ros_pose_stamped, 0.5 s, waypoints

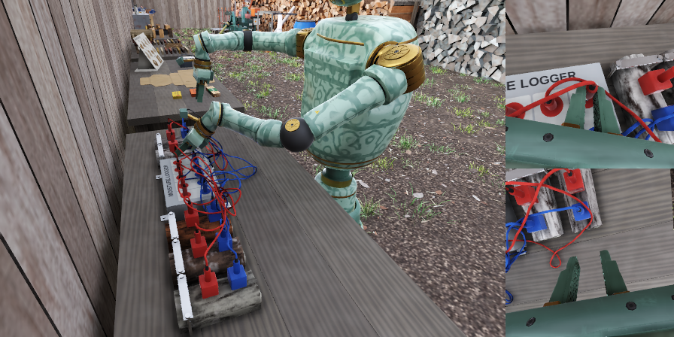R 487 -332 212, 18 -1 -98, -1 -100 1, 28. L 614 -92 103, 67 -29 -68, -40 -91 -1, 12. Base. Camera 671 848 578, -29 -81 -51, -94 33 0
right_pose: {position: {x: 0.4873, y: -0.3317, z: 0.2121}, orientation: {x: 0.996, y: -0.006, z: 0.092, w: 0.005}}
right_gripper: {position: 0.0285}
left_pose: {position: {x: 0.6140, y: -0.0922, z: 0.1034}, orientation: {x: 0.897, y: -0.190, z: 0.392, w: 0.080}}
left_gripper: {position: 0.0116}
base: {forward: 0.0000, left: 0.0000, turn_left: 0.000}

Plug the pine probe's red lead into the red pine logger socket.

right_pose: {position: {x: 0.4879, y: -0.3316, z: 0.2118}, orientation: {x: 0.996, y: -0.006, z: 0.091, w: 0.005}}
left_pose: {position: {x: 0.6144, y: -0.0926, z: 0.0904}, orientation: {x: 0.897, y: -0.191, z: 0.391, w: 0.079}}
left_gripper: {position: 0.0005}
base: {forward: 0.0001, left: 0.0000, turn_left: 0.000}
